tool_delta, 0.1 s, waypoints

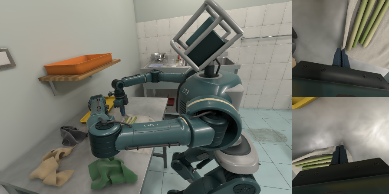R -202 474 784, -1 100 -1, 28 1 96, 2. L -255 475 569, 0 100 0, 96 0 -27, 2. Base. Camera 1330, -4 42 91, 99 10 0

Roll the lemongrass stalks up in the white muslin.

R499500500500500499501 L500500500500500500501 B500500500
